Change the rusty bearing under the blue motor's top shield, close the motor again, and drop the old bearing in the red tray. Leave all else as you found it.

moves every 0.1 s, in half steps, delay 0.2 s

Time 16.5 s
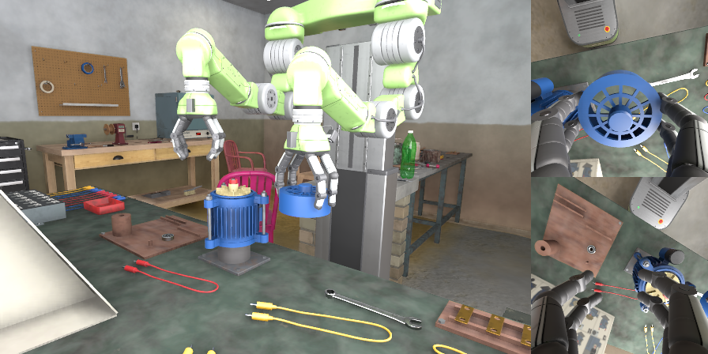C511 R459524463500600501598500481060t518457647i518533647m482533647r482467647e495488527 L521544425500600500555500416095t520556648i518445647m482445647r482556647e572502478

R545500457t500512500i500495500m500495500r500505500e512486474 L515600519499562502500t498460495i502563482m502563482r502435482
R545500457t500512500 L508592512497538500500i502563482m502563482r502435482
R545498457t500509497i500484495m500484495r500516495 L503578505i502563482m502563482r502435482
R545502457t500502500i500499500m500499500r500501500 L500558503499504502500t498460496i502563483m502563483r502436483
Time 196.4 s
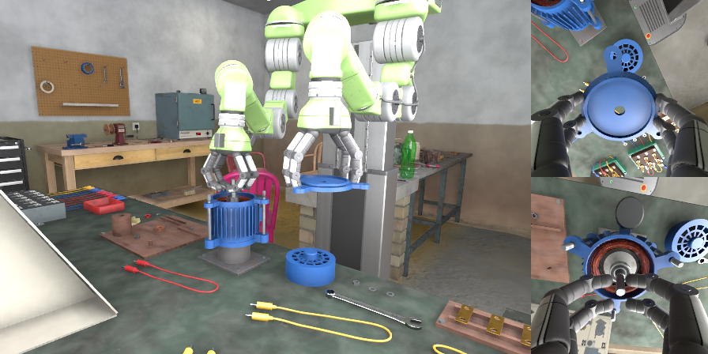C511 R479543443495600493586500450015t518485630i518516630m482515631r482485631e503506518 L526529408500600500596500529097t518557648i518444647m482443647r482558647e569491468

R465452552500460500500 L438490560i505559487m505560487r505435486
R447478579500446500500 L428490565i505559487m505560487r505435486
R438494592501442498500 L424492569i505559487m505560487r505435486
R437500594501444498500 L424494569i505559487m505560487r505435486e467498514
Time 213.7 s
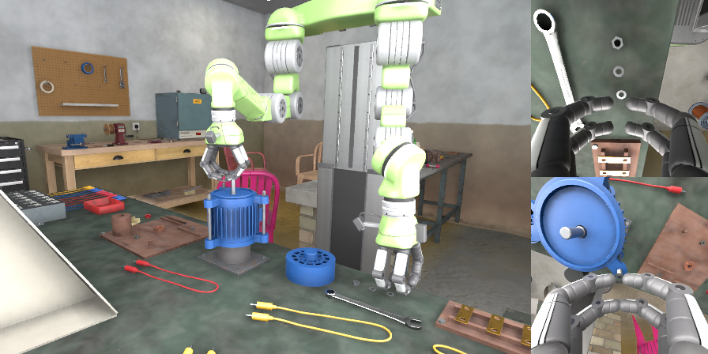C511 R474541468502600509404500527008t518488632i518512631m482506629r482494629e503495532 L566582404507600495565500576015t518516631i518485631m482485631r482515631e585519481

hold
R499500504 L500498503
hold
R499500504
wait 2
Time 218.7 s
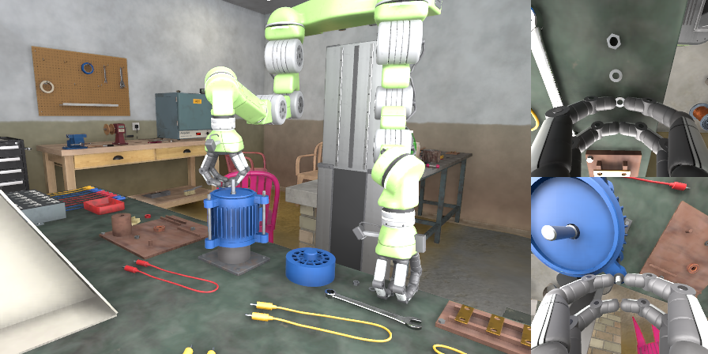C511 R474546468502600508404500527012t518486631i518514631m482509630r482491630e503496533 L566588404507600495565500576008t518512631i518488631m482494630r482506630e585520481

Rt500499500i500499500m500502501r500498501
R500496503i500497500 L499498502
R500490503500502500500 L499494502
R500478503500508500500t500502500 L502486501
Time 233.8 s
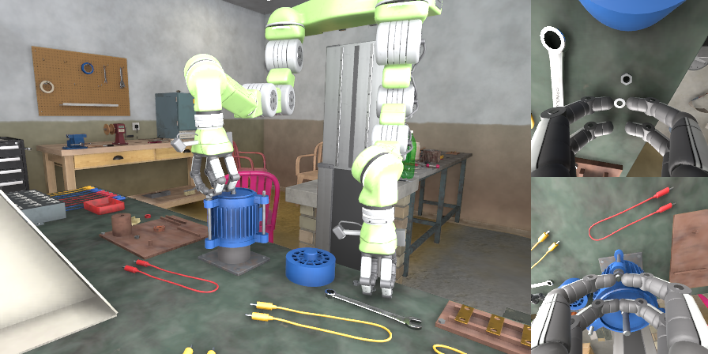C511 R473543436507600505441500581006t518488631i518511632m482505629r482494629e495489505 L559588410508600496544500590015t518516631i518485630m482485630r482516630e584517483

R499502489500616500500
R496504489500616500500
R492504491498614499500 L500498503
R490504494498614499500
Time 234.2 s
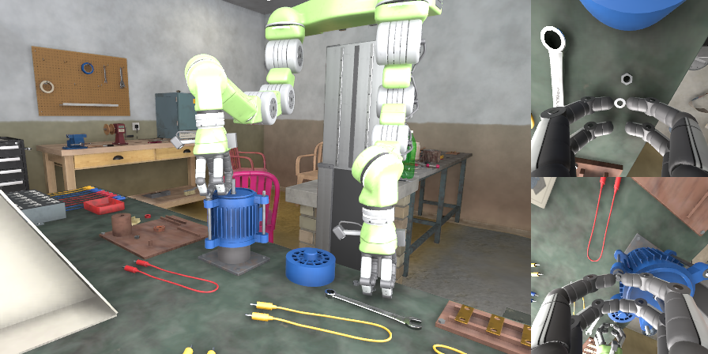C511 R473543432508600498522500598006t518488631i518510632m482505629r482494629e495495505 L559588410508600496544500590015t518516630i518485630m482485630r482516630e584517483

R487504494501616498500
R484504497501616498500
R483504501498616499500
R482504506500616500500
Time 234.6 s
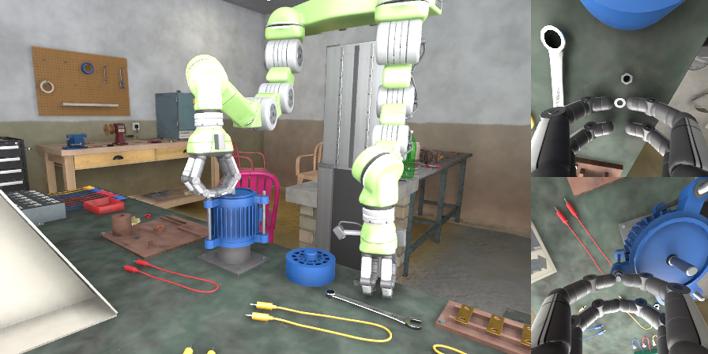C511 R471543429504600493588500548006t518488631i518510632m482505629r482494629e495499504 L559588410508600496544500590015t518516631i518485630m482485630r482516630e584517483

R484504510500616500500
R484504512500614500500
R486504517500614500500
R489502519500614500500
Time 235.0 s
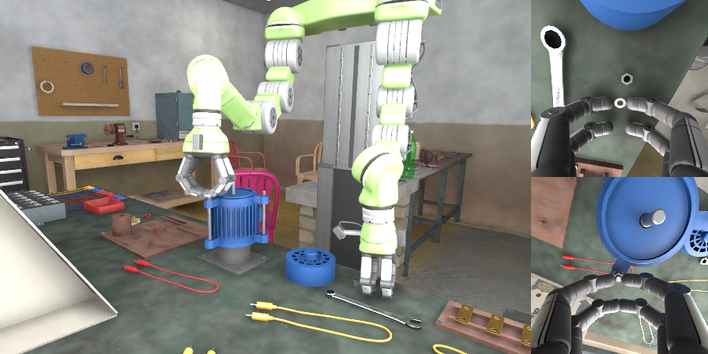C511 R467544428497600492594500465006t518488631i518511632m482505629r482494629e495502504 L559588410508600496544500590015t518516631i518485630m482485630r482516630e584517483

R491502519500616500500i500485491
R494504522500616500500
R497502521499614502500
R502502523500614500500
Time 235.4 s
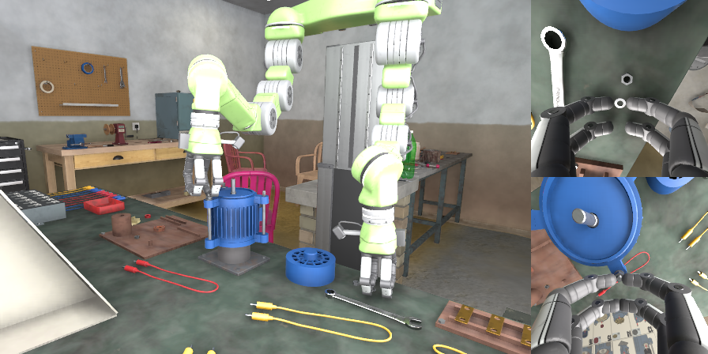C511 R464544431492600497535500406006t518489631i518511632m482505629r482494629e495502503 L559588410508600496544500590015t518516631i518485630m482485630r482516630e584517483

R504504522500614500500
R507502519500614500500
R510502519500614500500
R512502516500614500500
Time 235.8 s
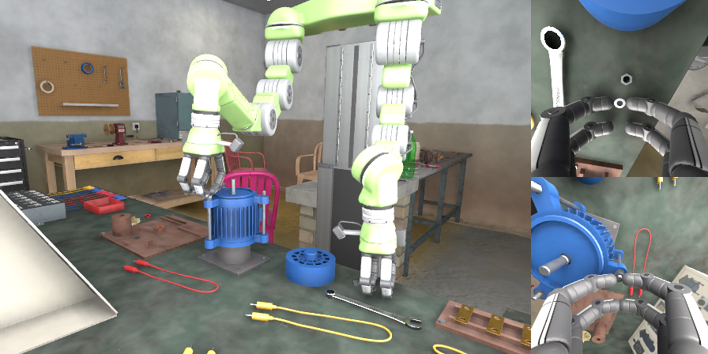C511 R465544435492600504453500412006t518489631i518511632m482505629r482494629e495503503 L559588410508600496544500590015t518516631i518485630m482485630r482516630e584517483

R514502515501610498500
R512502510501588498500
R509502508500562500500
R505502507502534501500
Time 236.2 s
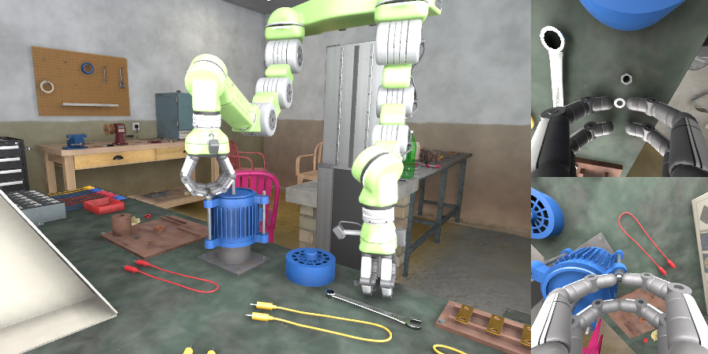C511 R468544437498600508404500473006t519489631i518511632m482505629r482494629e494503502 L559588410508600496544500590015t518516631i518485630m482485630r482516630e584517483

hold
hold
Rt500507495i500488493m500492495r500508495 Lt500497500i500502500m500502500r500498500
R498502506500498500500t500502499i500496498m500497499r500503499 Lt500495500i500504500m500504500r500496500
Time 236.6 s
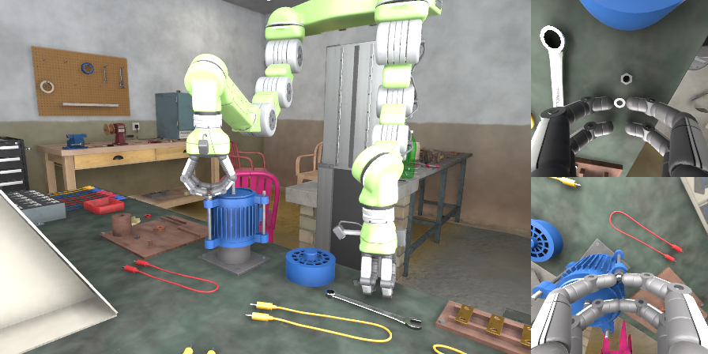C511 R468544437499600509400500494006t519489631i518511632m482505629r482494629e494503502 L559588410508600496544500590015t518516631i518485630m482485630r482516630e584517483

R498502506500494500500t500499500i500501500m500501500r500499500 Li500504500m500504500
R498502506500482500500t500499500i500502500 Lt500496500i500505500m500504500r500496500
R493502502500444500500t500498500i500503501m500502500r500498500 Lt500501500i500500501m500504500r500496500
R487500499500406500500t500497500i500503500m500502499r500498499 Lm500504501r500496501
R485498495500388500500t500495500i500505500m500507500r500494500 Li500500499m500505500r500496500
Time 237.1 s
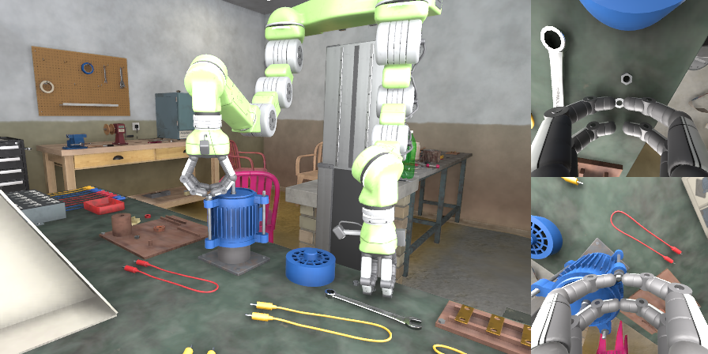C511 R468544438498600508401500487007t519488631i518511632m482507630r482493630e494504502 L559588410508600496544500590008t518512631i518487631m482488630r482512630e584517483

R488498492500384500500i500504499 Lm500505500r500495500
R492498491500384500500t500499500i500501499m500506501r500495501 Lt500499499i500502499m500501499r500499499
R495496488500386500500r500497501 Lt500496499i500505498m500503498r500496498
R498498487500386500500 Lt500496499i500507498m500504497r500495497
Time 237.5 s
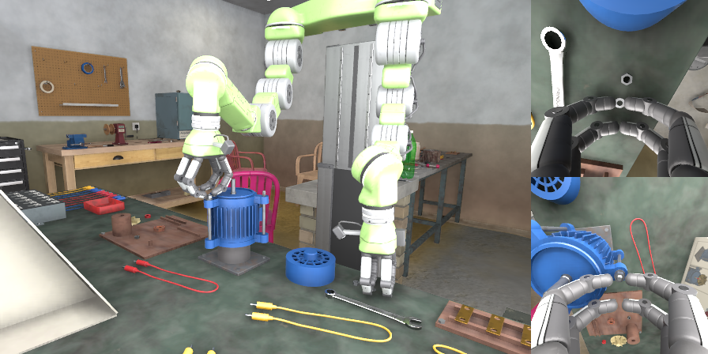C511 R465544436493600505438500421017t519484631i518516632m482512630r482488630e494503503 L559588410508600496544500590009t518513631i518488630m482493631r482508631e584517483

R501498487500386500500 Lt500496498
R503498487500384500500 Li500507497
R508498488500384500500t500501499
R511500491500386500500
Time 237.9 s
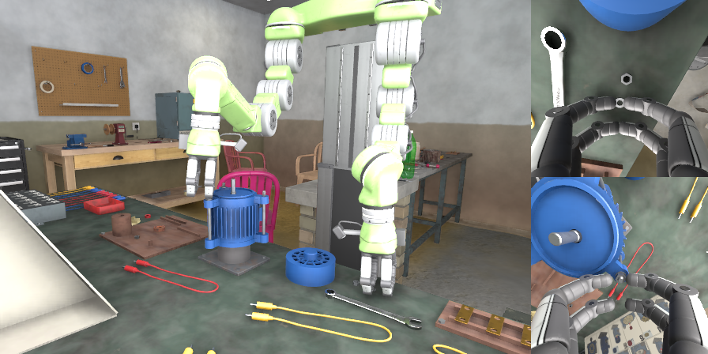C511 R464544432492600499520500402016t519484631i518516631m482514630r482485630e495503503 L559587410508600496544500590008t518512631i518488631m482494630r482506630e584517483

R514498493500386500500
R514498496498384499500
R516500500498384499500
R516498503499384502500
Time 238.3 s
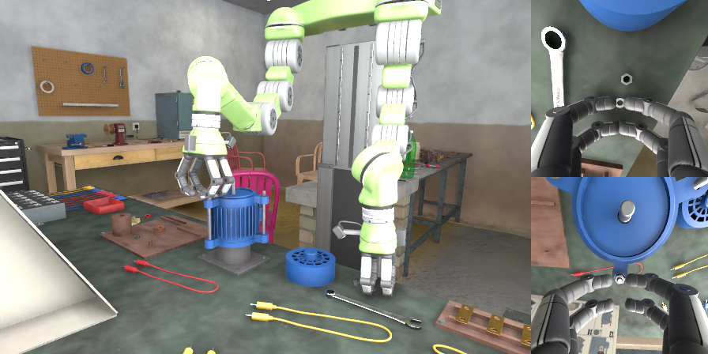C511 R467544429496600493588501452015t519485630i518516631m482515630r482485630e495502504 L559587410508600496544500590008t518512631i518488631m482494630r482506630e584517483

R516498506500384500500
R516498509500386500500
R514498512500386500500
R511498515500384500500
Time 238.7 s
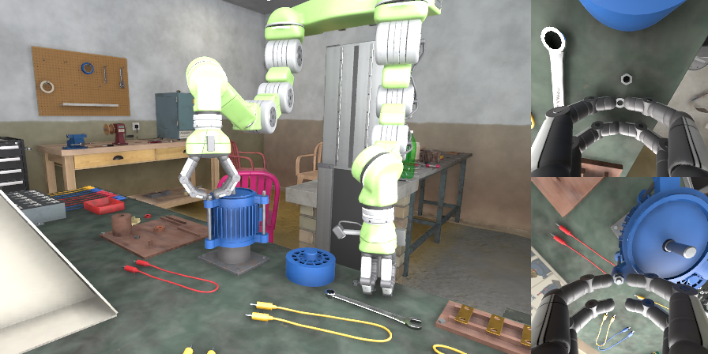C511 R470544429503600492593500537015t519485630i518516631m482515630r482485630e495501504 L559587410508600496544500590008t518512631i518488631m482494630r482506630e584517483

R508498518500384500500
R504498520500386500500
R501498520500386500500
R499498520500384500500
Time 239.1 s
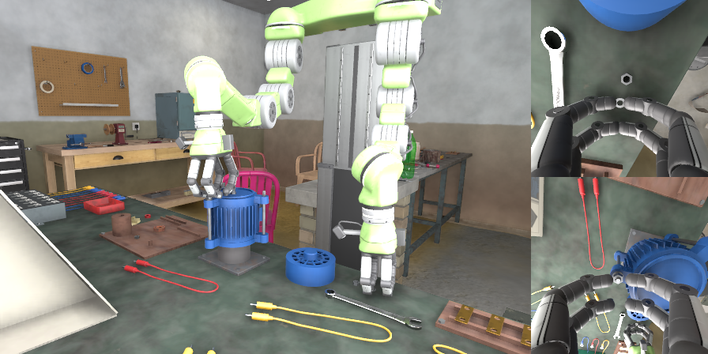C511 R473544432508600497532500595015t519485630i518516631m482515630r482485630e494497505 L559587410508600496544500590008t518512631i518488631m482494630r482506630e584517483

R496498517500384500500
R491498516500384500500
R488500514500384500500
R487500512500384500500
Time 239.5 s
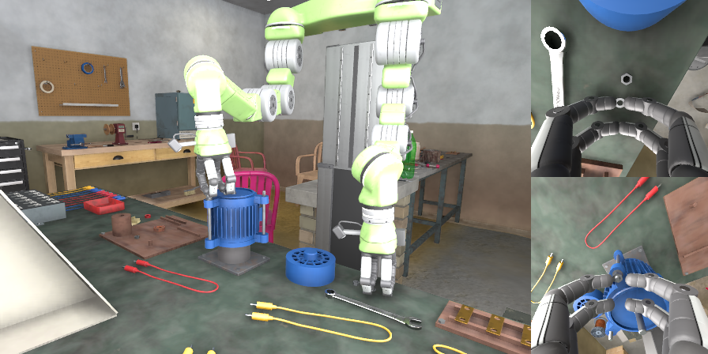C511 R473544435507600504449500586015t519485630i518516631m482515630r482485630e495492505 L559587410508600496544500590008t518512631i518488631m482494630r482506630e584517483

R486498509500390500500
R489498506500412500500
R492498503500438500500
R496498502500468500500
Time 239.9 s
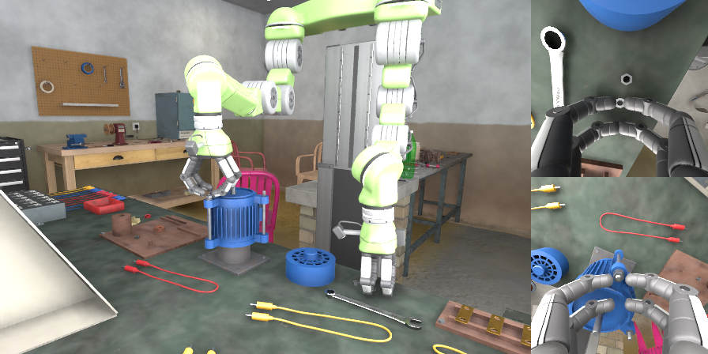C511 R470544438501600508402500518015t519485630i518516631m482515630r482485630e495487505 L559588410508600496544500590008t518512631i518488631m482494630r482506630e584517483

R499498502500490500500
hold
hold
Rt500503500i500497499m500498500r500503500
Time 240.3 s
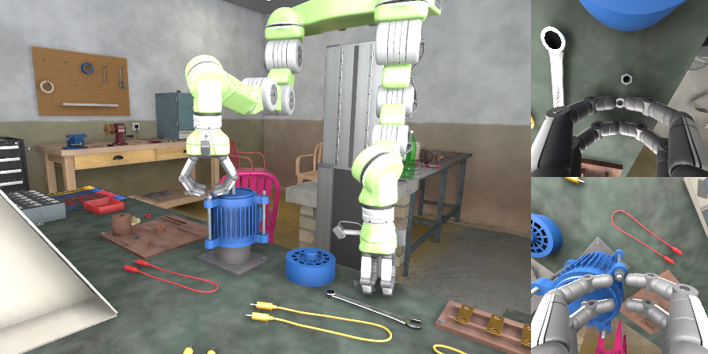C511 R468544438499600509401500488015t519485630i518516631m482515630r482485630e495485505 L559588410508600496544500590008t518512631i518488631m482494630r482506630e584517483

Rt500505500i500495499m500496500r500505500
R500498503500502500500i500495500
Rt500504500i500495500m500496500r500505500
R500498503500502500500t500498500i500500501m500496500r500505500
R502500504500508500500m500496501r500505500
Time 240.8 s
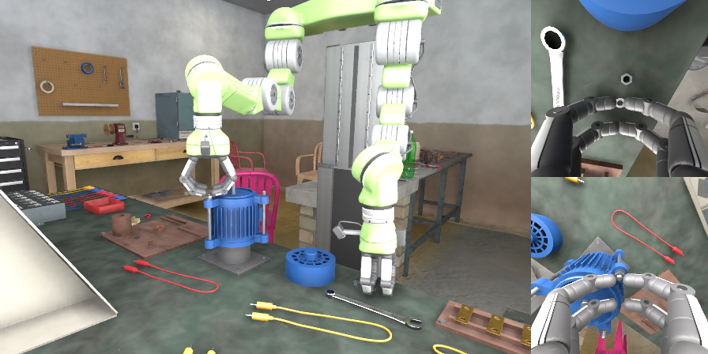C511 R468544438499600509401500489007t519489630i518512630m482512630r482489631e495485505 L559588410508600496544500590008t518512631i518488631m482494630r482506630e584517483

R503500503500522500500i500501499m500496500r500505500
R506500502500542500500m500495500r500503500
R511500502500572500500t500504498i500493497m500495497r500505497
R514500499500598500500t500505498i500492497m500494496r500506496
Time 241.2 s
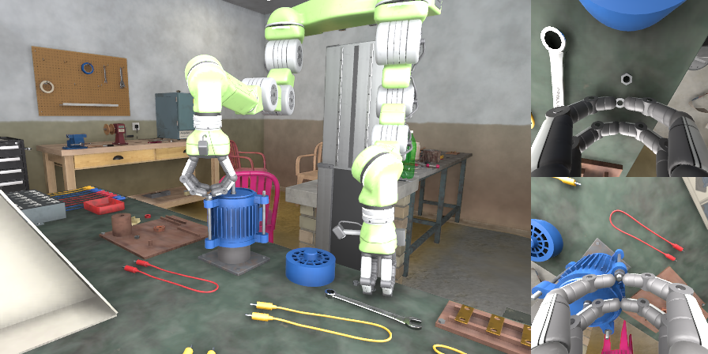C511 R469544438500600509400500497009t519487630i518512631m482508631r482494631e495486505 L559588410508600496544500590008t518512631i518488631m482494630r482506630e584517483

R514498496500610500500t500505498i500492497r500506495
R512498492499612502500t500506498i500491496m500494496r500507496
R509500489499612502500t500507497i500491495r500507496
R506500490500614500500t500507496i500490494m500493495r500508495
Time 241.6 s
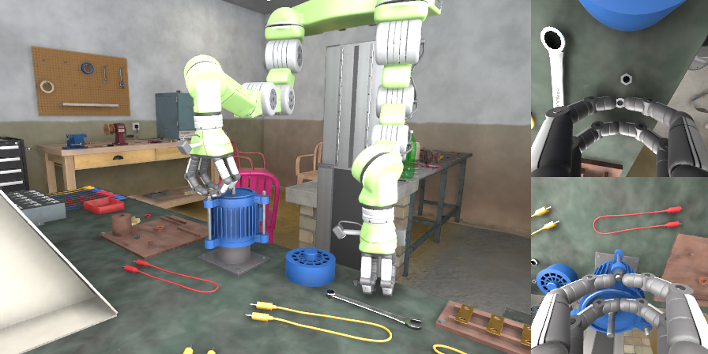C511 R472544437505600507420500560008t519487631i518511631m482506630r482495630e495489504 L559588410508600496544500590008t518512631i518488631m482494630r482506630e584517483

R502500489498614499500t500508496i500489494m500492495r500509495
R499500489498614499500t500508495i500488493m500491494r500509494
R494500489500614500500t500509495m500490494r500510494
R491500489500612500500t500510494i500487492r500511493
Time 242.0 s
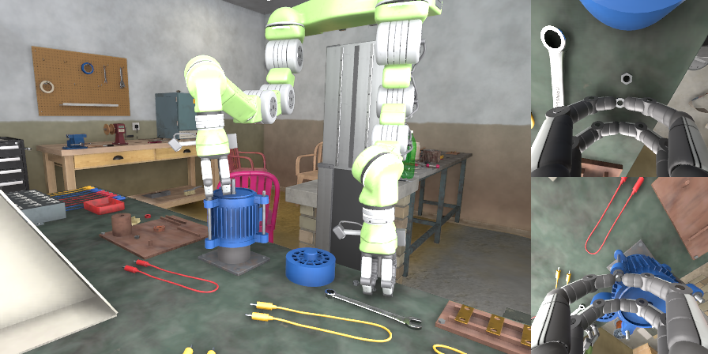C511 R474544433508600501492500600008t519488631i518511631m482506630r482495630e495495505 L559588410508600496544500590008t518512631i518488631m482494630r482506630e584517483

R489500491500612500500i500486492m500489493
R488500492500614500500t500510494i500486491m500488492r500512492
R486500498500614500500
R484500500500614500500
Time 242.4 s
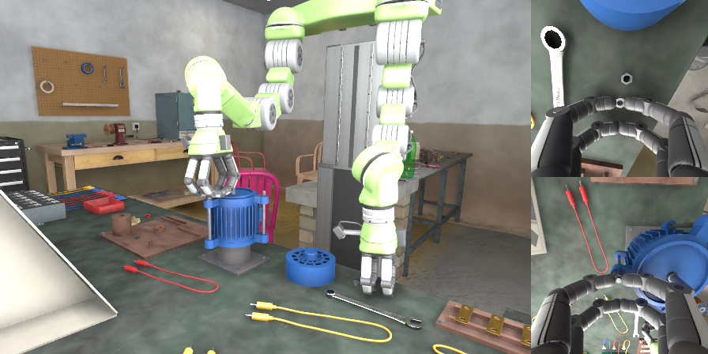C511 R472544430506600494569500572006t519488631i518511631m482506630r482495630e494499504 L559588410508600496544500590008t518512631i518488631m482494630r482506630e584517483

R483500504500614500500
R483500507500612500500
R484500512500612500500
R485500514499614502500
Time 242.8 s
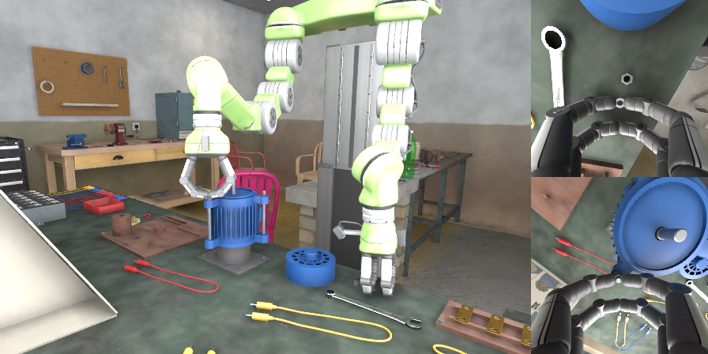C511 R469544428500600492600500495006t519488631i518511631m482506630r482495630e495502504 L559588410508600496544500590008t518512631i518488631m482494630r482506630e584517483

R487500518500614500500
R490500521500612500500
R493500520500612500500
R497500521500612500500
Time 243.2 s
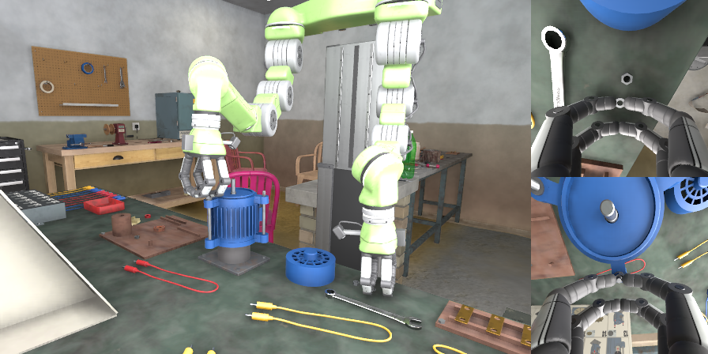C511 R465544430493600495562500422006t519489631i518511631m482506630r482495630e495503504 L559588410508600496544500590008t518512631i518488631m482494630r482506630e584517483

R500500521500612500500
R503500521500612500500
R506500521500612500500
R510500519500612500500i500484490r500513492
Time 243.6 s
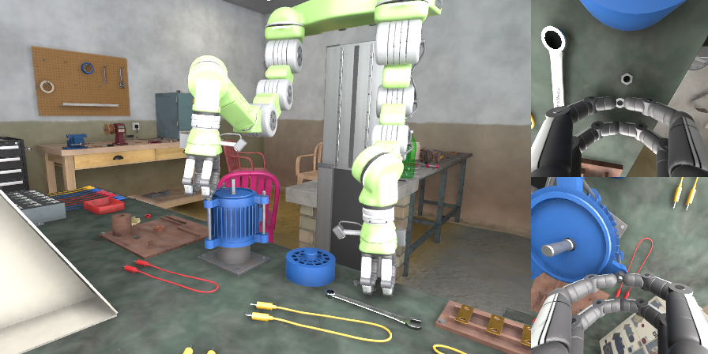C511 R464544434492600501482500402006t519489631i518512631m482506630r482495630e495504503 L559588410508600496544500590008t518512631i518488631m482494630r482506630e584517483

R512500516501614498500
R514500515501610498500
R511500512500586500500
R508500509500558500500
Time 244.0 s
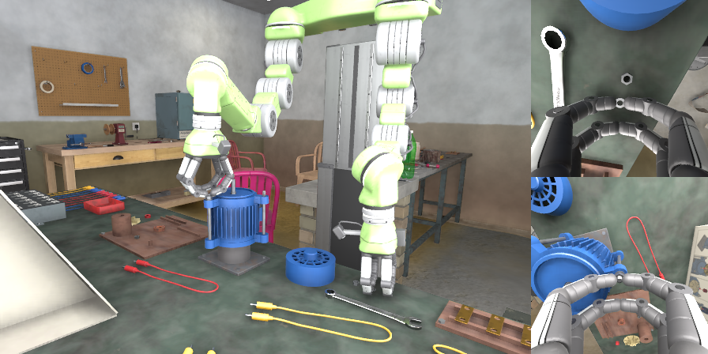C511 R467544437496600507414500448006t519489631i518512631m482507630r482495630e494504502 L559588410508600496544500590008t518512631i518488631m482494630r482506630e584517483

R503500508501532498500
R502500507
hold
hold
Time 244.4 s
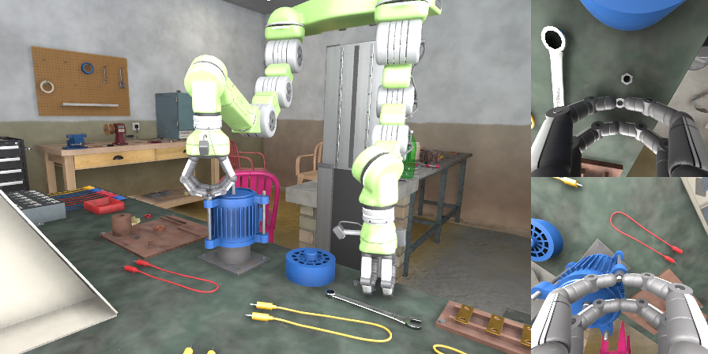C511 R469544437500600508400500494006t519489631i518512631m482507630r482495630e494504502 L559588410508600496544500590008t518512631i518488631m482494630r482506630e584517483

Rt500505497i500491495m500493496r500507496 L500496503
R499500507500496500500t500501500i500499500m500499500r500501500 L500490503
R499500507500492500500t500499500i500501500m500501500r500499500 L500478503
R498500506502480501500t500498500i500502500m500502500r500498500 L500462503
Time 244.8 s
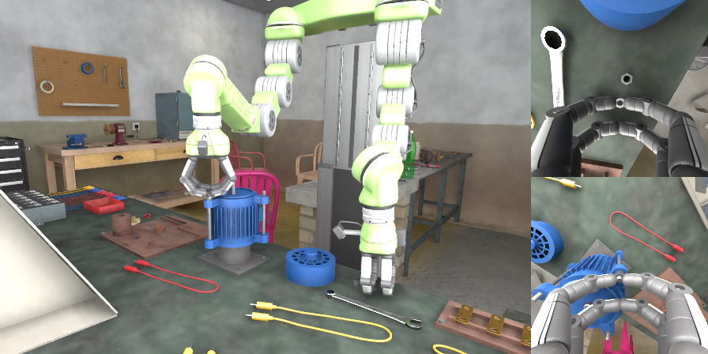C511 R469544437500600508400500495006t519489631i518512631m482507630r482495630e494504502 L559587410508600496544500590008t518512631i518488631m482494630r482506630e584517483

R492500503500442500500t500497500i500503500m500502500r500498500 L499440502
R487500499500404500500t500496500i500504500m500503500r500497500 L499420502500496500500
R487498497500388500500i500505500m500506500r500492500 L494404498500484500500
R488496492500384500500i500503500 L491396492500472500500
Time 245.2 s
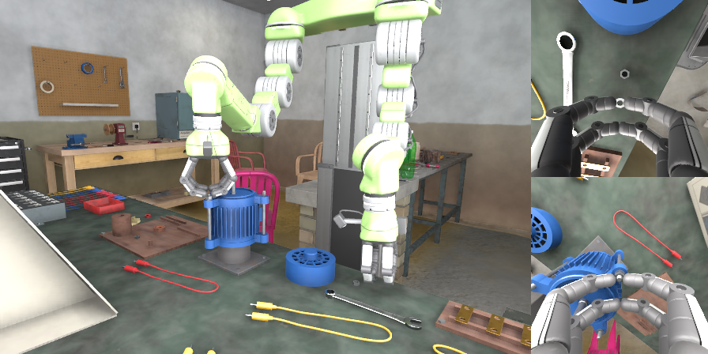C511 R468544437498600508403500474010t519487631i518513631m482509630r482493630e494504502 L559580410508600496544500590008t518512631i518488631m482494630r482506630e585515484

R491498489500384500500i500500499 L482394490503462500500
R495498488500386500500 L474394490503458500500
R498498487498386499500m500501500e498498499 L461396493500454500500e473442461
R501498487498384499500i500499500e499502502 L449402495500450500500e469448460
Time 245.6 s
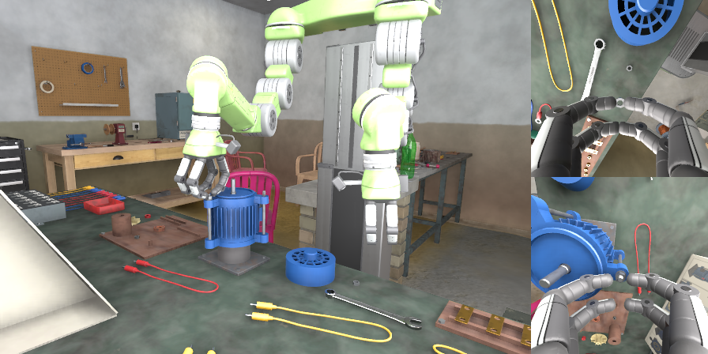C511 R465545435492600504457500410016t519485631i518517631m482514630r482486630e495503503 L557558409508600498526500597008t518512631i518488631m482494630r482506630e583506480

R502498489499384502500e499502504 L433414498500448500500e461450456
R506498490499386502500e500502503 L419430501501448498500e456446459
R511498491500386500500e499502502 L413450506500454500500e454448465
R514500493500384500500e498502499 L417470507500460500500e457460473
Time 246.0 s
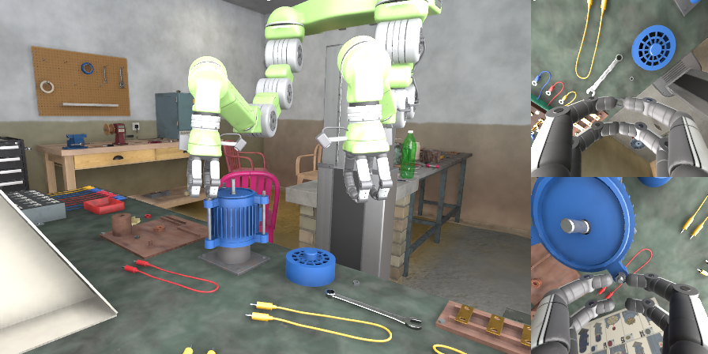C511 R465544431492600497541500409015t519484631i518515630m482515630r482485631e495504503 L546537407509600501490500600008t518512631i518488631m482494630r482506630e576494472

R514498496500384500500 L438486507500472500500
R516498500500384500500 L462494507500484503500
R517498504500386500500 L485496505
R518498507500386500500 L496498505499498502500
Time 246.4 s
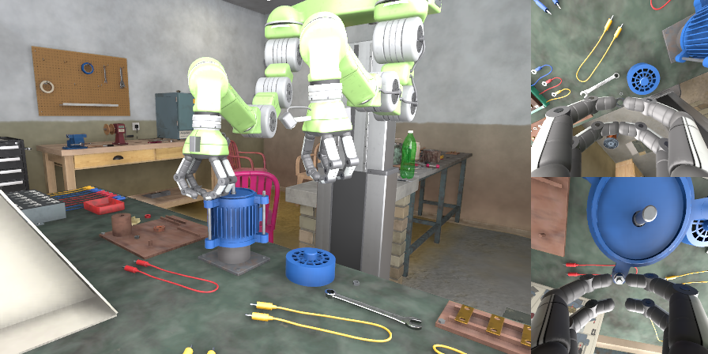C511 R467545429497600492596500472015t519484631i518515631m482515630r482485631e495504504 L528530408509600504462500593008t518512631i518488631m482494630r482506630e568485467

R518496510500384500500
R515498513500384500500
R511500515500384500500
R507498517500384500500
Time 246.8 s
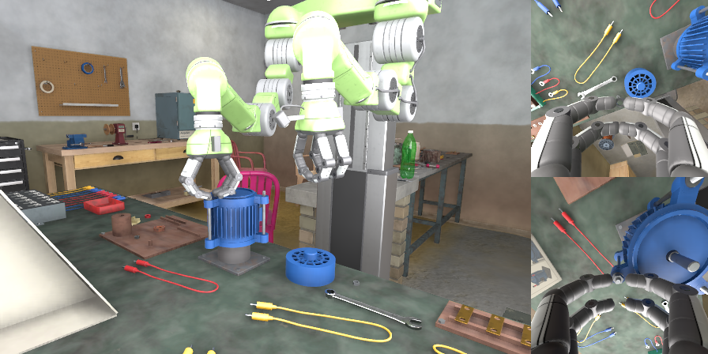C511 R471544430504600493583500555015t519484631i518515631m482515630r482485631e494503504 L526530408508600504459500591008t518512631i518488631m482494630r482506630e567484466

R504498520500384500500
R501498520500386500500
R499498520500386500500
R494498519500384500500
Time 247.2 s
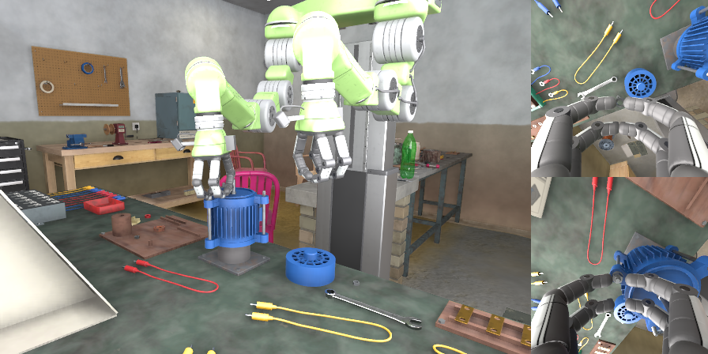C511 R473545433508600499511500599015t519484631i518515631m482515630r482485631e494500504 L526530408508600504459500591008t518512631i518488631m482494630r482506630e567484466

R491498516500384500500
R490498515500384500500
R487498512500384500500
R485498508500390500500
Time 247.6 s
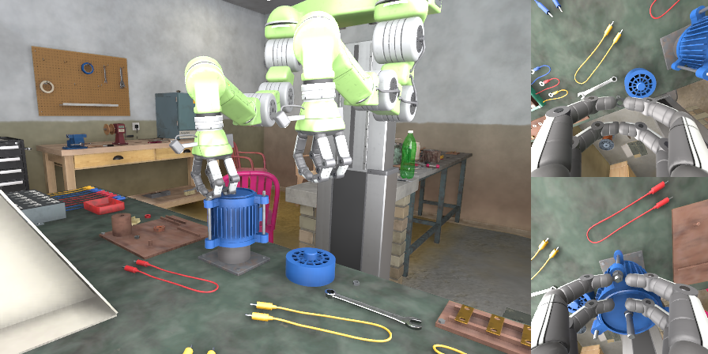C511 R472545436506600506432500573015t519484631i518515631m482515630r482485631e495496504 L526530408508600504459500591008t518512631i518488631m482494630r482506630e567484466

R488498505500412500500
R492498503500438500500
R496498505500468500500
R499498504500490500500
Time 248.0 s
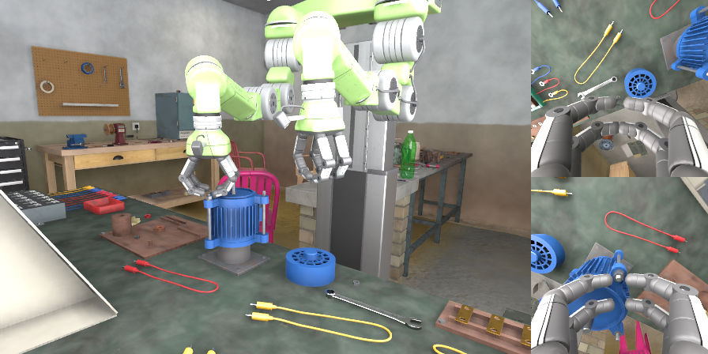C511 R469544438500600509400500503015t519484631i518515631m482515630r482485631e495491505 L526530408508600504459500591008t518512631i518488631m482494630r482506630e567484466

R500498503 Lt500496499i500507496
hold
Rt500503500i500497500m500497500r500503500
Rt500506500i500495500m500495500r500505500
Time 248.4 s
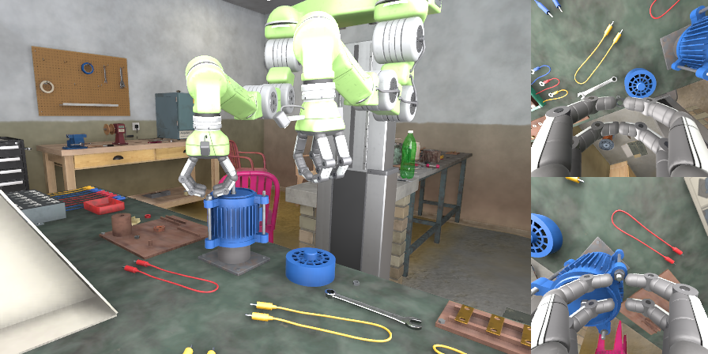C511 R468544438499600509401500489015t519484631i518515631m482515630r482485631e495491505 L526530408508600504459500591008t518512631i518488631m482494630r482506630e567484466

Ri500495500
Rt500504500i500495500m500495500r500505500e498490499 Le497502497
R500498503500502500500t500499499i500499500m500495500r500505500
R500500503i500500499m500495500r500505500 Lt500495496
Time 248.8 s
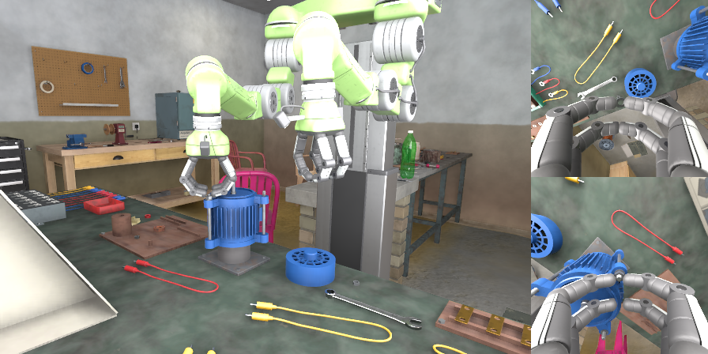C511 R468544438499600509401500489007t519489631i518512631m482511630r482489631e495491505 L526530408508600504459500591008t519513632i518489630m482494630r482506630e567484466

R502500504500506500500t500500499i500498499m500498500r500502500
R505500504500522500500t500505497i500492496m500495496r500506496
R507498504500544500500t500510494i500485491m500488491r500512491
R513498501500574500500t500513492i500481488m500484488r500516488
